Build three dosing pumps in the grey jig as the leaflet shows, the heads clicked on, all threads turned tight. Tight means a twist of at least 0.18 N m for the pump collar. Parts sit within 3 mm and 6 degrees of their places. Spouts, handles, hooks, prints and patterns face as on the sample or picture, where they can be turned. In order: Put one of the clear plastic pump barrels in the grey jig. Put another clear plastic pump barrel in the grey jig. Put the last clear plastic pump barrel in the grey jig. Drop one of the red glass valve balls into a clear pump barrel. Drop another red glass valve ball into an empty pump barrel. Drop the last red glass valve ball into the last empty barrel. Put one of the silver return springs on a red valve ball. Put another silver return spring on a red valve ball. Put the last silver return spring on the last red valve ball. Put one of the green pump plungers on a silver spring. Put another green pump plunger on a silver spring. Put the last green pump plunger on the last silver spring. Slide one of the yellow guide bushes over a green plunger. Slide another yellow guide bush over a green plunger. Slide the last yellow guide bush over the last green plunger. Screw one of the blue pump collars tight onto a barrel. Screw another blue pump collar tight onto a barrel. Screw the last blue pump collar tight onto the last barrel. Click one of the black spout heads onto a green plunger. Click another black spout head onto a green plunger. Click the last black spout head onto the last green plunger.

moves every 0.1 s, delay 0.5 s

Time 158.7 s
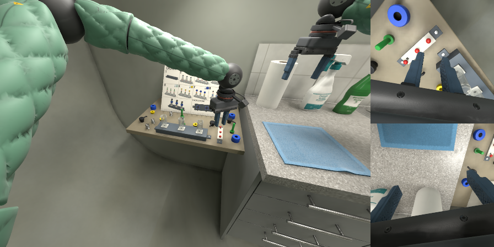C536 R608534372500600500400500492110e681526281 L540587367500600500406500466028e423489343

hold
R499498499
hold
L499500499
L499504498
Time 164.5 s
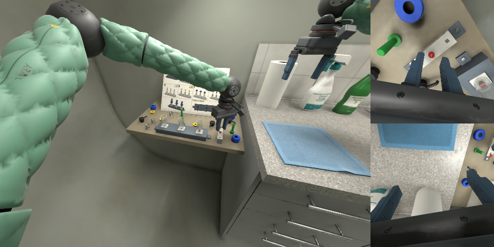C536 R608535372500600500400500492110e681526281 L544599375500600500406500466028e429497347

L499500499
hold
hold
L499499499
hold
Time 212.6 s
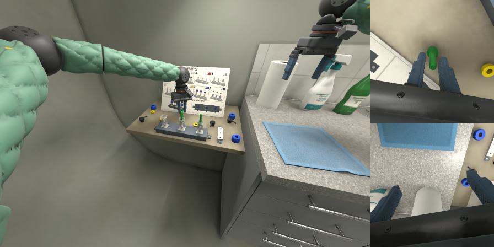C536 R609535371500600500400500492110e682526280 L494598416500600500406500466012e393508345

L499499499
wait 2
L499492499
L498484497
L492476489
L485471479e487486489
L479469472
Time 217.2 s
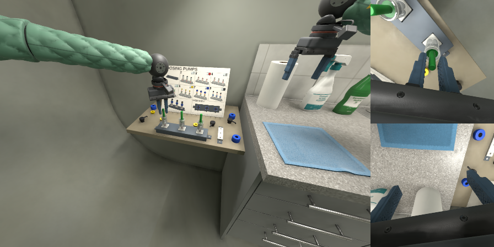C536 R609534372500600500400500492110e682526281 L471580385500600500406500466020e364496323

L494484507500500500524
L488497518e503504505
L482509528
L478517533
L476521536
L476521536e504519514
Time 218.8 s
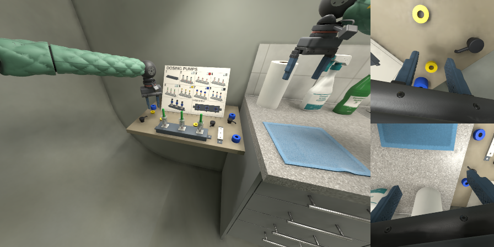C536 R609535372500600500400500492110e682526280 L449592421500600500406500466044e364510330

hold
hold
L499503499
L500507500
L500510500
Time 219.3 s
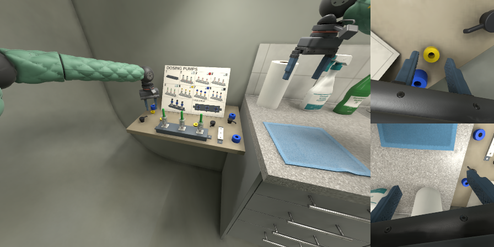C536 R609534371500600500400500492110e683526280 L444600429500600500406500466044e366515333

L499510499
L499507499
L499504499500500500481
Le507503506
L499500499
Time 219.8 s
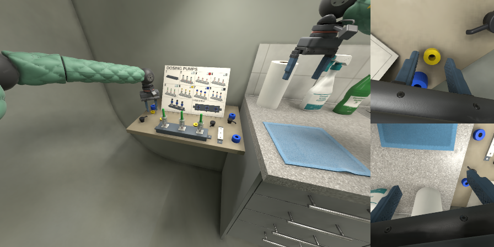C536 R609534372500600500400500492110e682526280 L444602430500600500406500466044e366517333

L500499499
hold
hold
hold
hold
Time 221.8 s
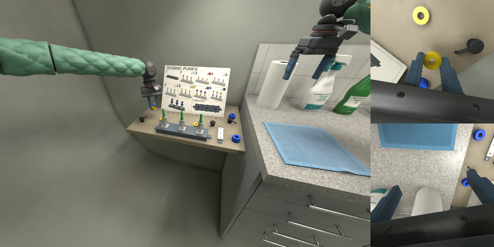C536 R609534371500600500400500492110e682526280 L452589417500600500406500466028e364507328

L517482470e506490498
L513492476e506495502
L507501485
L503506493
L500505497
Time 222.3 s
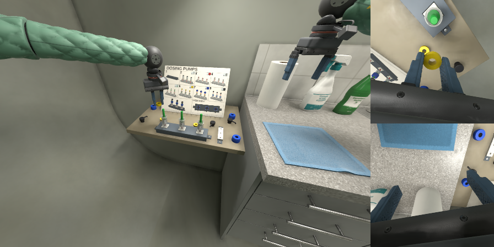C536 R609535372500600500400500492110e682526281 L465573396500600500406500466028e364496322

hold
hold
hold
L499500499
L499503499
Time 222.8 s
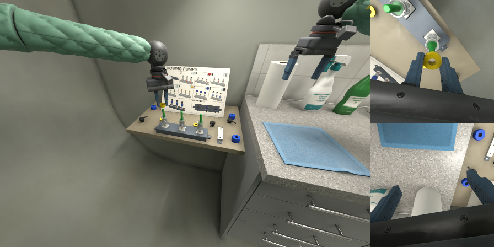C535 R609535372500600500400500492110e682526281 L471570385500600500406500466028e364492320

L499505499
L499505499
L500508499
L500511499
L499514499
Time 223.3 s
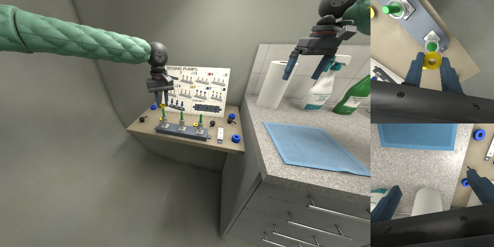C536 R609535372500600500400500492110e682526281 L471571385500600500406500466028e364493321

L499515499e504507507
L499514499
L500510499
L499508499
L499506499
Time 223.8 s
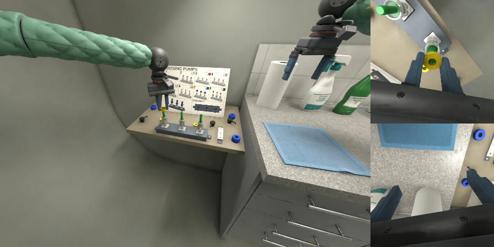C536 R609535372500600500400500492110e682526281 L472575385500600500406500466028e364495322

hold
hold
L498503499
hold
hold
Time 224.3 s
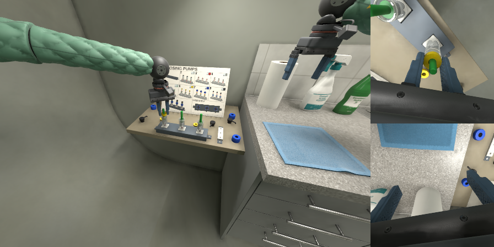C536 R609534372500600500400500492110e682526281 L472582385500600500406500466028e365497324

L498503500
hold
hold
L497503498
hold
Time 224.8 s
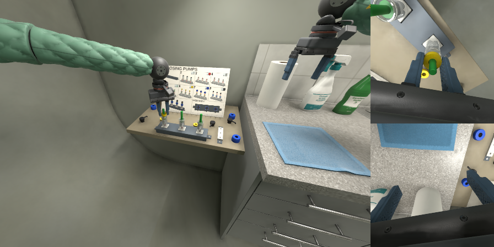C535 R609535372500600500400500492110e682526281 L472582385500600500406500466028e364497324

L498503497
L500500497
L501498497
L502498499
hold
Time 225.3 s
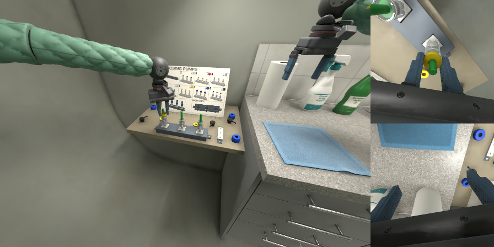C535 R609534372500600500400500492110e682526281 L471583385500600500406500466028e364498324

L500499501
L498499501
hold
L498499498
hold
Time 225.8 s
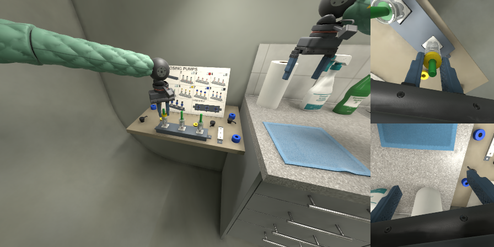C536 R609534372500600500400500492110e682526281 L472583385500600500406500466028e365498324

hold
hold
L499499499501500500511
hold
hold
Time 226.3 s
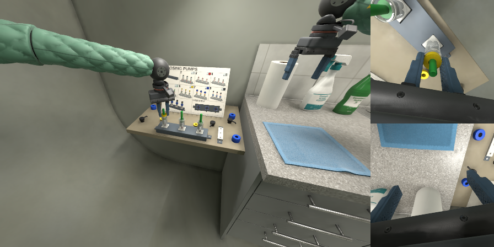C536 R609534372500600500400500492110e682526281 L471583385500600500406500466028e365498324

hold
hold
hold
L499494499
L499487499
L499479499e504493499
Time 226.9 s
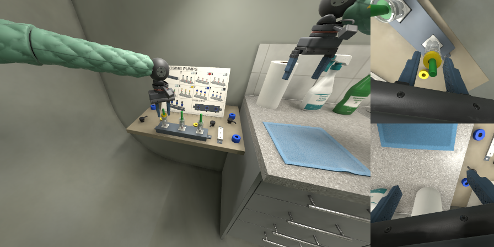C536 R609534372500600500400500492110e682526281 L471584385500600501406500466039e364498324

L499473499e504491498
L498479504500499499506e504496501
L494497513499497500500
L491516523500496500500
L489530530500494500494
L488535532500492500500e510521519
L488535531501492500500e511520518
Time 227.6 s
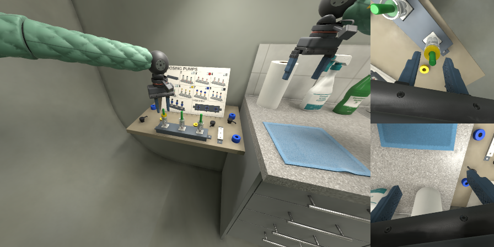C536 R609535372500600500400500492110e682526281 L471576385500600501406500466039e364494322

L490530526501494500510e510520517
L492527519501495500506e509519515
L495521513e508516513
L497514506501498500500e505512509
L498506502e505508507
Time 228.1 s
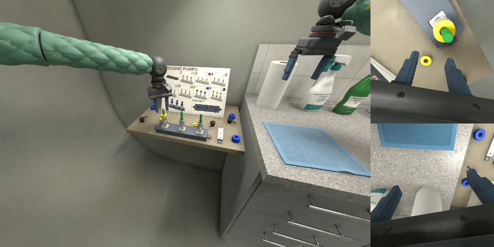C536 R609535372500600500400500492110e682526281 L467586398500600499410500457045e366501327

Le504506505
L499499499
hold
hold
hold
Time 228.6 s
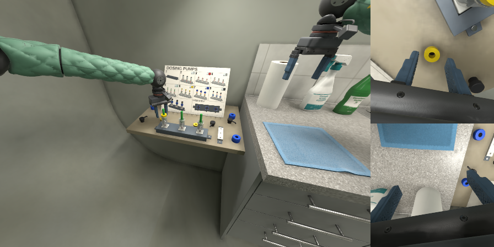C536 R609535372500600500400500492110e682526280 L464599408500600500413500450045e369507332

hold
L499503499
L499507499
L499510499
L500509499
L500507499
L499504499500500500481
L499501499
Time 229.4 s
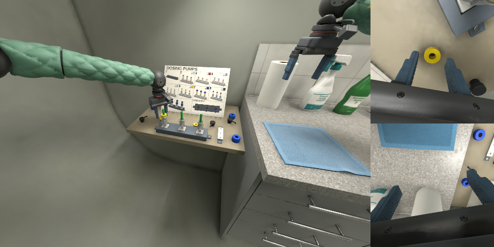C536 R609534372500600500400500492110e682526281 L463601409500600501414500450045e368508332

L499500499
hold
hold
hold
L499500498500500499497
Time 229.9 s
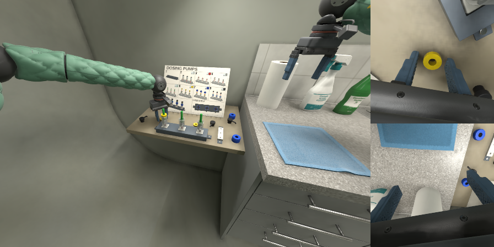C536 R609534372500600500400500492110e682526280 L464606409500600500414500450045e369511333

Le505502504
hold
L500500499
L500496499
L500489499
L501476498500500500500
L503463495
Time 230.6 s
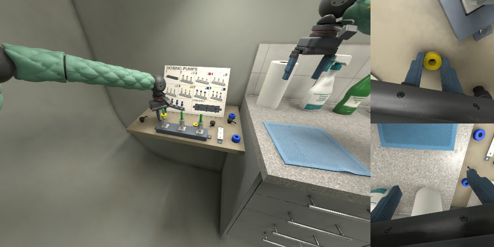C536 R609534372500600500400500492110e682526281 L463606409501600500414501450028e368511333

L508457490e506483496
L514457484e510480497
L520461480e512482498
L523468477e513485500
L525475473e514486501
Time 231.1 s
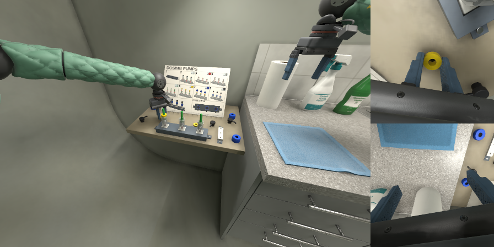C536 R609534372500600500400500492110e682526280 L464601408500600500414501450028e369508332

L529477470e517486502
L531480468e519487503
L531481468e519488504
L528484471e519490505
L524488475e517492505
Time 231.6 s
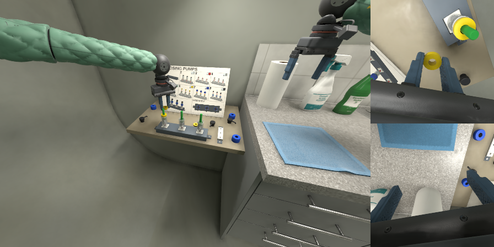C536 R609534372500600500400500492110e682526281 L473581400500600500414500450028e371497328

L516495482
L509501490
L503503495
hold
hold
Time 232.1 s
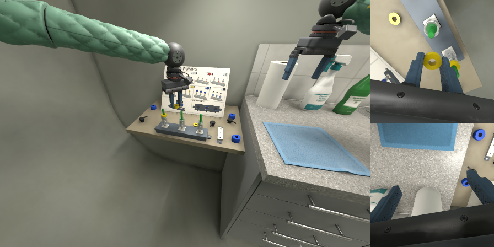C536 R609535372500600500400500492110e682526281 L489570384500600501414500450028e378488327

hold
L499501499
L499503499
L499505499
L499505499
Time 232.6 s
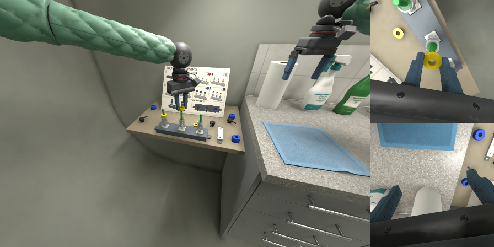C536 R608535372500600500400500492110e682526281 L494571379500600500414500450028e381486328

L499508499
L499511499
L500514499
L500514499e507507508
L499513499
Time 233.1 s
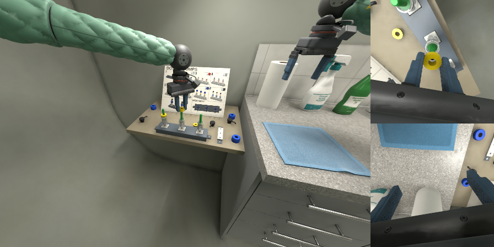C536 R609535372500600500400500492110e682526281 L494573379500600500414500450028e381487328

L499510498
L499508498
L499505499
L499503499
hold
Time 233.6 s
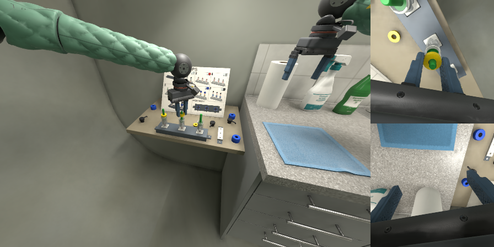C536 R609535372500600500400500492110e682526281 L494580379500600500414500450028e382490330

hold
L499498499500500500511
hold
hold
hold
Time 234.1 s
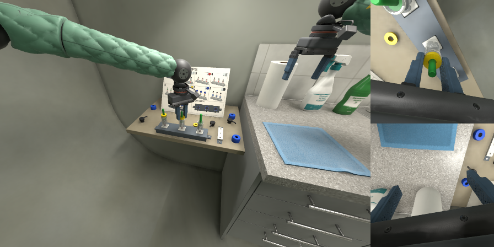C536 R609535372500600500400500492110e682526281 L494584379500600500414500450028e382492331

L499497499
L499490499
L500481499
L501471499e505491497
L502467501e508489497
L510474508
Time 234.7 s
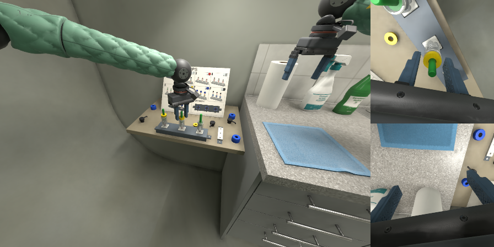C536 R609535372500600500400500492110e682526281 L494584379500600500414500450039e382492331

L520487515
L527501520
L527512520
L524520518e532514521
L519527514e529517520
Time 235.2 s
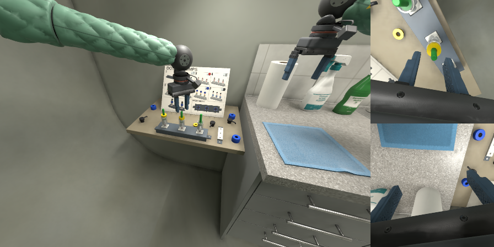C535 R609535372500600500400500492110e682526281 L495571380500600500414500449039e382487329

L514536510e524522520
L510544507e520526520
L506541504
L502534501
L500522499
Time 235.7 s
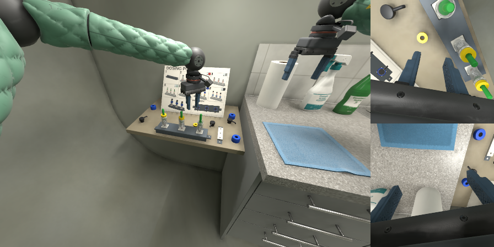C536 R608535372500600500400500492110e682526281 L509577390500600499414500450039e396490336

L499512499
L499504499
L499501499
hold
hold
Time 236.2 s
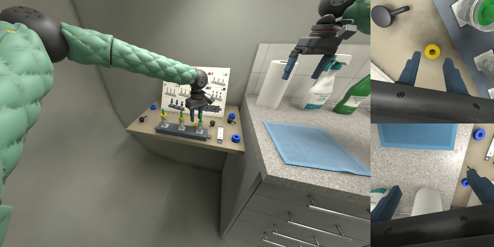C536 R608535372500600500400500492110e682526281 L513598393500600500414500450039e403500344

L499502499
L499506499
L499510499e509508506
L499510499
L500507498
L499504498500500500487
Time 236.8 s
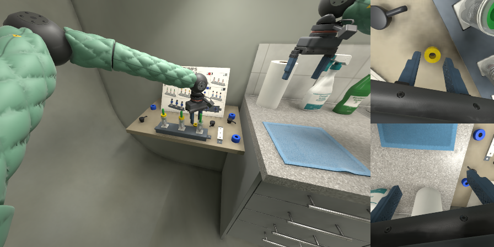C536 R608534372500600500400500492110e682526281 L513600393500600500414500450039e403502345

L499501499
hold
L500499499
hold
L499499499500500500497
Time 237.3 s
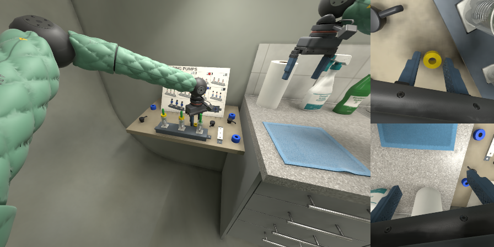C536 R608535372500600500400500492110e682526281 L513605393500600500414500450039e404504346

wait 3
L499492499
L499483499
L499469498
L500458497e502485494
L500452494e502481491
